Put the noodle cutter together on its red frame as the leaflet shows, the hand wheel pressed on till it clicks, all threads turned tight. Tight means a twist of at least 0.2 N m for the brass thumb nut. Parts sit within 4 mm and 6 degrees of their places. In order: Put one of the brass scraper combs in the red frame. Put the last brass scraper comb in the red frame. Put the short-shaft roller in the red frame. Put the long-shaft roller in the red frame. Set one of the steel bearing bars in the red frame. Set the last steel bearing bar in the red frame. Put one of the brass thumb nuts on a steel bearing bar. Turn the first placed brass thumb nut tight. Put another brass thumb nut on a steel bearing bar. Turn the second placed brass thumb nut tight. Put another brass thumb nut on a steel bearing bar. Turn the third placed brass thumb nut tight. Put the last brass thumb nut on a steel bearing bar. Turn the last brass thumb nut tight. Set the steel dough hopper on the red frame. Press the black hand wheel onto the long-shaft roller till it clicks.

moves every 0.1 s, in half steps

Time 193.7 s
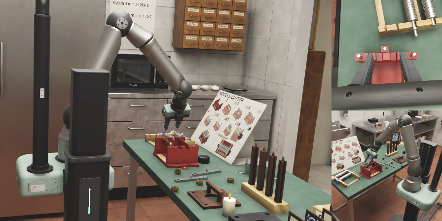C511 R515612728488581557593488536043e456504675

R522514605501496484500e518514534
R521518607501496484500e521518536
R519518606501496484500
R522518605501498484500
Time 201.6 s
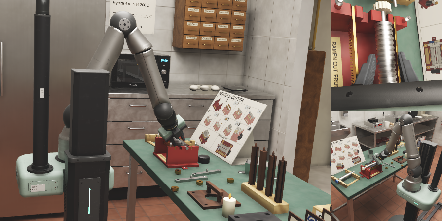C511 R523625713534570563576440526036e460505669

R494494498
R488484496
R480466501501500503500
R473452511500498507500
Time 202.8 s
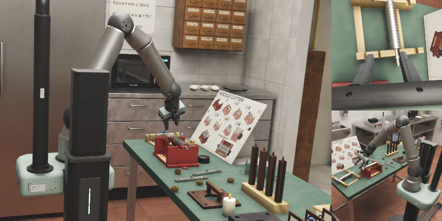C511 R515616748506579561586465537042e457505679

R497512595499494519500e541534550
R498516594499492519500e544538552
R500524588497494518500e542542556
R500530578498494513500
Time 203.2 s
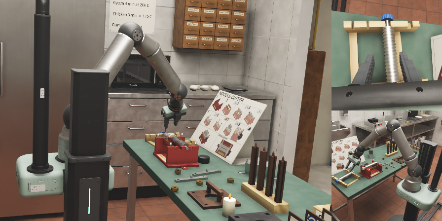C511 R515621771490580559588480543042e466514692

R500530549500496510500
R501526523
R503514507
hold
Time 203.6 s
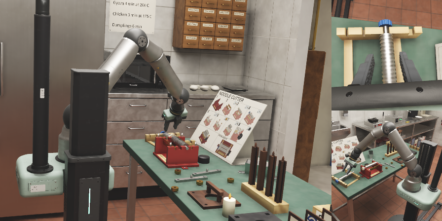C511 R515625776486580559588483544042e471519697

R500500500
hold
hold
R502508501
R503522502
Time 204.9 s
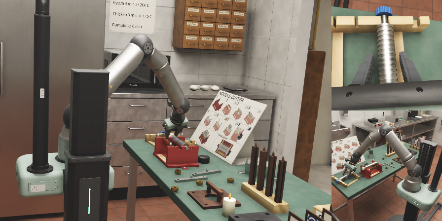C511 R517636777486580559588483545042e477525700

R501500498500500500460
R500500500500500500460
R500500500500500500490
R500500500500500500490
R500500500500500500490
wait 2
R500486500
R500470500
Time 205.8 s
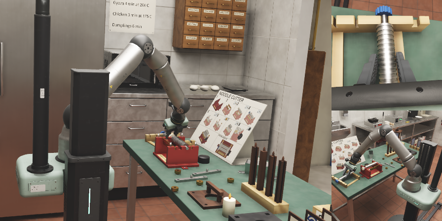C511 R517636777486580559588483545030e476525700

R500446500
R499426494
R500412483502502501500
R501408464500504500500
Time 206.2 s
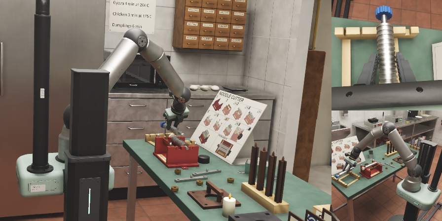C511 R517622775486580559588483544030e470518697

R501418442500506500500
R499434424502506501500
R499456410502506501500
R501472401500506500500
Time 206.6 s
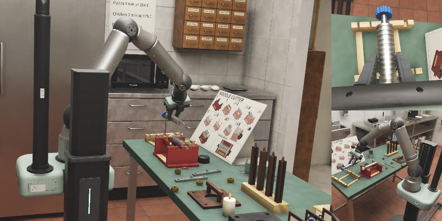C511 R516608759489580559590483540030e460508685

R497482398500504500500
R497488396500504500500
R497492396500506500500
R500496395501506498500
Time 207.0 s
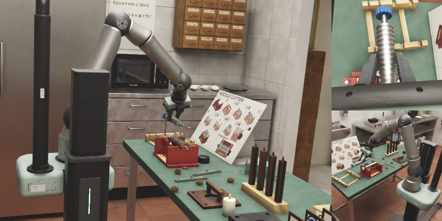C511 R516605737491580559592483536030e454503675

R500504395500504500500
R499514400502504501500
R499532414502504501500
R499546431500504500500
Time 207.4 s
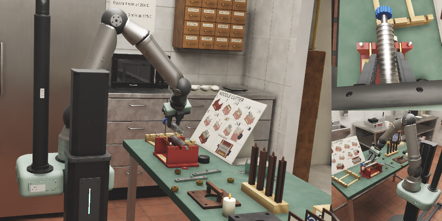C511 R515609715493579560593483533030e453502669

R501542460
R500528483
R499514494
R498502499
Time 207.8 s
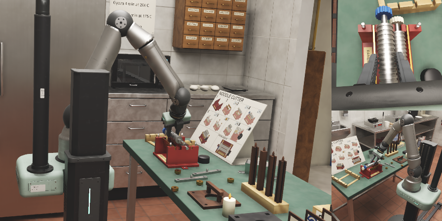C511 R515617710494580560593483532030e457504670

hold
hold
hold
R501500498
R501506498
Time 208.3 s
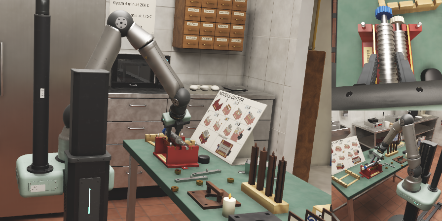C511 R515617710494580560593483533030e457504670

R501508498
R498508499e509502494
R498508499
R501508498501502498500
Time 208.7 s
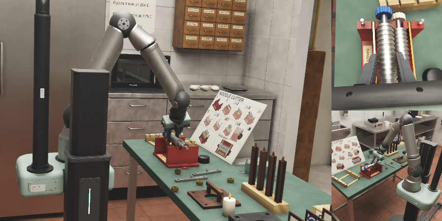C511 R515620710494580560593483532030e460504669

R500506500
R498504499
R499502497
hold
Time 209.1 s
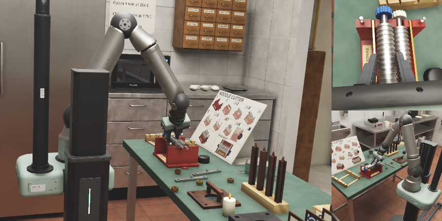C511 R515621710495580560593482532030e461505670

hold
hold
R500500500500500500510
R500500500500500500506
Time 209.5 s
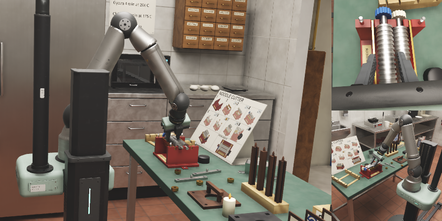C511 R516621710495580560593482532040e461505670

hold
hold
R500498500
R497486501
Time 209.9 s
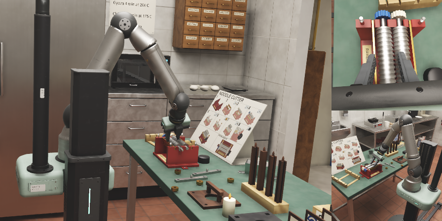C511 R515621710495580560593482532036e461505670

R498472496499502502500
R502454487498510503500
R514450476495524504497
R534472458491542506500
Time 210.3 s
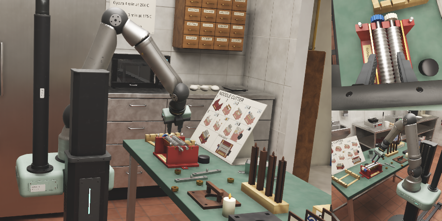C511 R517612706501581558597485519033e453502667

R553500444490556510500
R567520435493566510500
R571530430495572507500
R572536428499572504500
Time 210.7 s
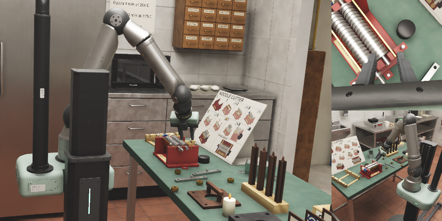C511 R532616691523584549595492469033e454502666

R569538428505572503500
R569538428509572501500
R567540432510568500500e547522491
R558548440511558498500e553526490
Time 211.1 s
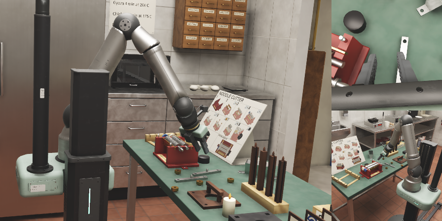C511 R547625676544582537566498425033e464506666

R545548453512544496500
R525538474508524496500
R510526490502510497500
R502514497
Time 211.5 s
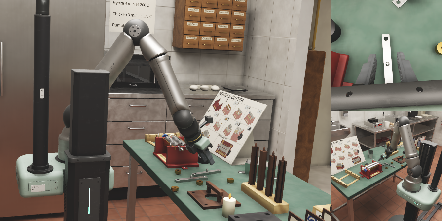C511 R552633671551579533553500415033e473511666

hold
hold
hold
R499510502
R501524503
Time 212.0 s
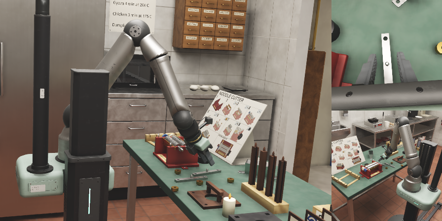C511 R552634671552579533553500415033e474512666

R501536503
R501542503
R499534502
R500520500
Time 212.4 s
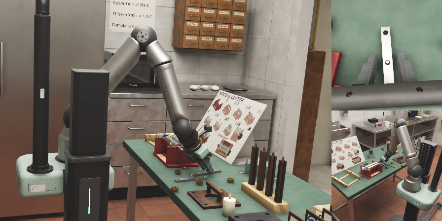C511 R552642671552579533553500415033e480516668

R500508500
hold
hold
R500500500500502500467
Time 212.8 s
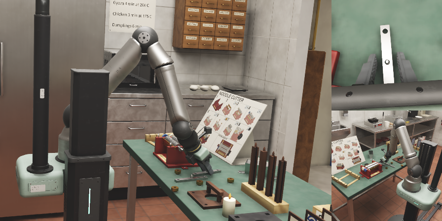C511 R552643671552579533553500415033e481517669

hold
hold
hold
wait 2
R500486500
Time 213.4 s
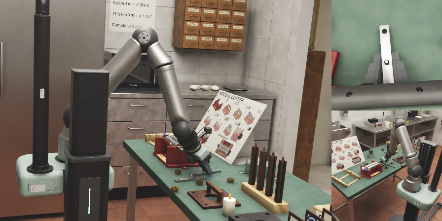C511 R552643671552579532553500415016e481517669

R500468500
R497442501499498502500
R497422501496494502500
R495408504487484501500
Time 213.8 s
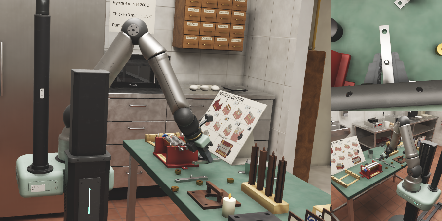C511 R551629672550581532556498417016e471510666

R493404507479472502500
R488418511469458506500
R482438512463446508500
R478456514460436509500
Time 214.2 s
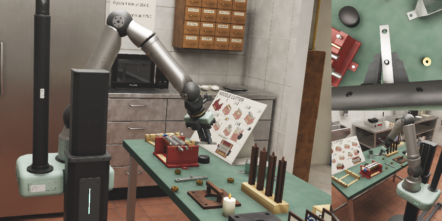C511 R548612674536590526581484444016e457503667

R475472515459428513500
R474484516461420517500
R473490518465416519500
R470488518471416521500
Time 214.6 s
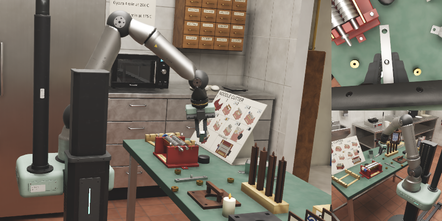C511 R542608678512598514599488505016e457504672

R470488518479414524500
R473488518485414526500
R473486518490414529500
R472484520494414533500
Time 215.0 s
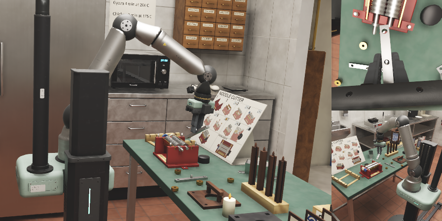C511 R536605682486599502575510566016e462507675

R472486520499416533500
R471486517504418537500
R471486517510420541500
R473494518516422543500
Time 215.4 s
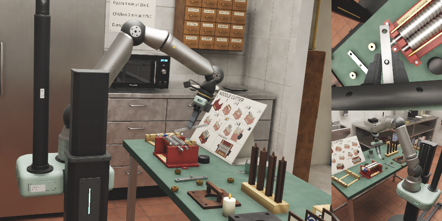C511 R530602685460591489516519597016e470511679

R476508517521426544500
R479530517522438539500
R483556510518454530500
R488560506511472520500
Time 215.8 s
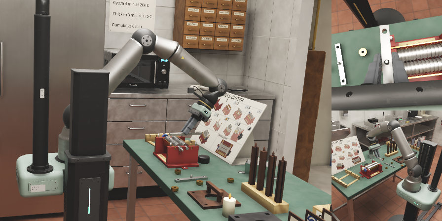C511 R526609688445581482474504596016e480519682

R495546504506486509500
R499528502
hold
hold
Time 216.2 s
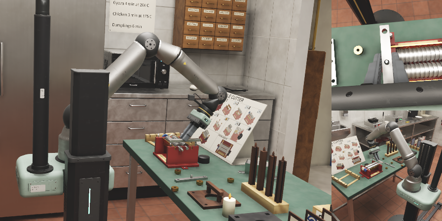C511 R525616689443580480468500595016e483522683

hold
hold
R498500506
R496500509499502502500
R496500509
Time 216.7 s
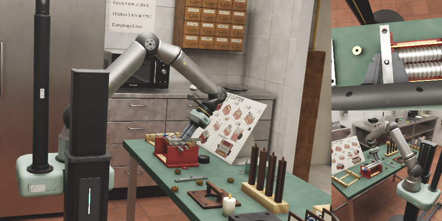C511 R524616690442579480468500595016e483522683

R497502508
R498502506
hold
R500504500
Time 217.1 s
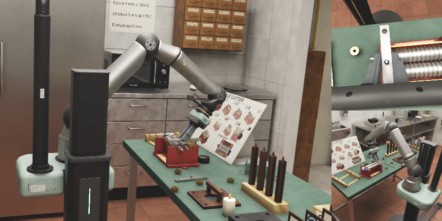C511 R524616691442579480469500595016e483522684

R500508500e506502495
R500510500
R500510500
R499510502
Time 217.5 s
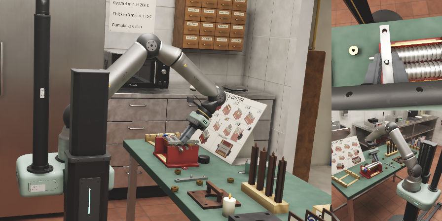C511 R524618691442579480469500595016e484523683

R500510500
R500512500
R500512500
R500508500
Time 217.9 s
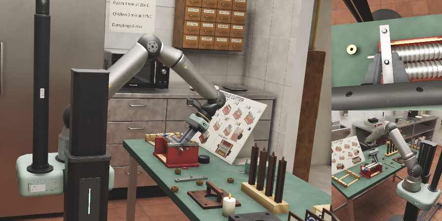C511 R524621691442579480469500595016e485524684

hold
hold
R500500500500500500511
hold
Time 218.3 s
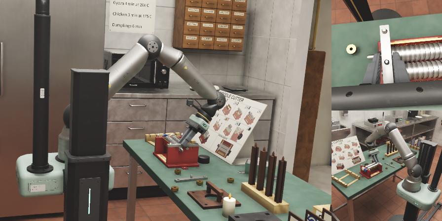C511 R524622691442579480469500595027e485524684

R500498500
R500488500
R501476498
R501466488
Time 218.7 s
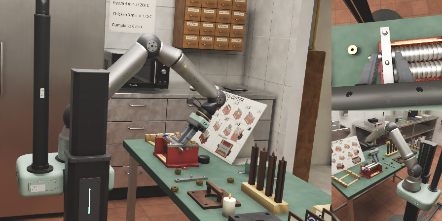C511 R524619691442579481469500595027e484523684

R505462475501498498506
R509482448502494497500
R512510423502494497500
R514530413502494497500
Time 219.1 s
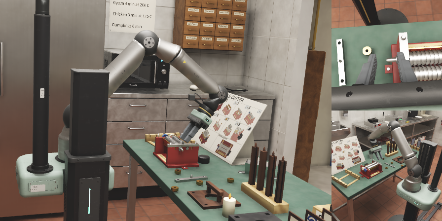C511 R526616680444581480466500594033e483520679

R515538408502492494500
R516540407502494494500
R516540407501494496500
R515544415501494496500
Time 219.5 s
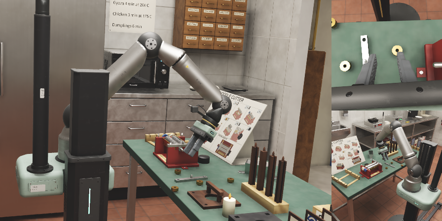C511 R529624659448583479461499592033e487522673

R511544428501494496500e522516469
R508536450
R505528475501498498500
R503516492
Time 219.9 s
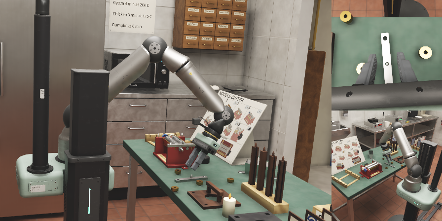C511 R531632648450584478459499591033e491525668

hold
hold
hold
R499510502
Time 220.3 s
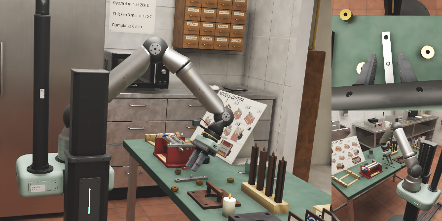C511 R531633647451584478458499591033e491526668

R499524502
R501536503498498499500
R501542503
R500534500
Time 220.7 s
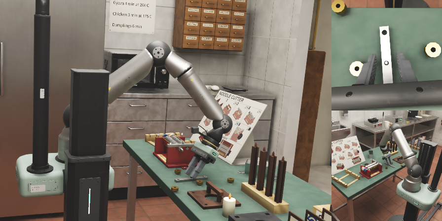C511 R531641648451584477457500590033e494529669

R500522500
hold
hold
R500500500500500500467
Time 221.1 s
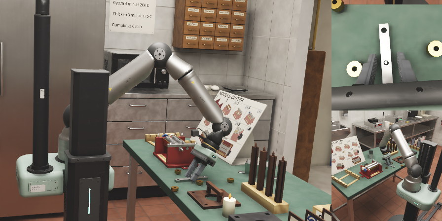C511 R531643648451584477458500591033e495531669

hold
hold
hold
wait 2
R500486500
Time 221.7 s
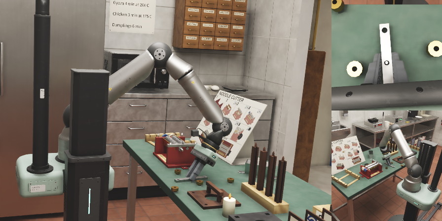C511 R531643648451584477458500591016e495531669

R500468500500498500500
R499442504504494498500
R499418509508488498500
R497406522517476497500
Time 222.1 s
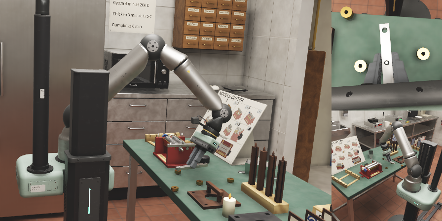C511 R531628649454586478451497587016e489523668

R494408537525462495500
R488422553535444492500
R487438564540430488500
R487458571536424486500
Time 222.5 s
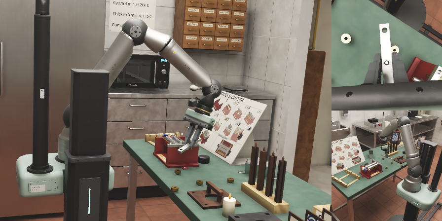C511 R529613662470594484417483553016e472510665

R487474576535422485500
R487482576531420483500
R487484576526418479500
R487484576520418478500
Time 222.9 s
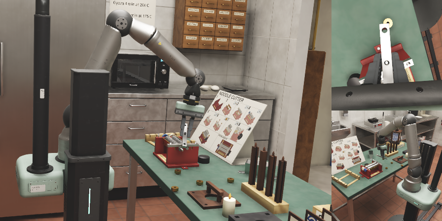C511 R526609679492599493401491490016e457503664

R487484576516418477500
R485484575513416475500
R485484575507416473500
R487484576502418470500
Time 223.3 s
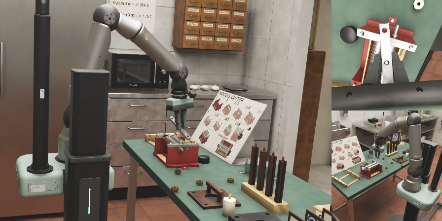C511 R522606696514599502428511432016e445500664

R487484576497418469500
R485488575493418468500
R485494575489420466500
R485504575485422463500
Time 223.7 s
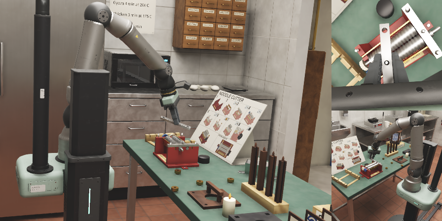C511 R519604713535593511486517402016e437498665

R487514571482428463500
R489530558483442469500
R492542543485458475500
R494546530490472483500
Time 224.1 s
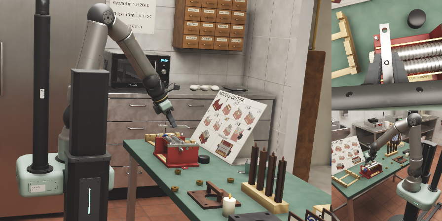C511 R517611725550585517529502404016e439499669

R496540517496486492500
R497526505499494497500
R498510499
hold
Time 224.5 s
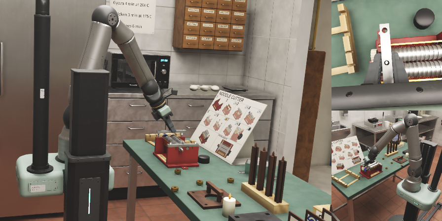C511 R517616726551584518533501406016e443500672

hold
hold
R501500503
R500500507499502497500
R499500509
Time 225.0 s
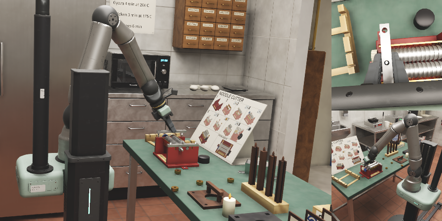C511 R517616726551584518532500405016e443500673

R496500509499500497500
R498500506
R498500503
R499502502
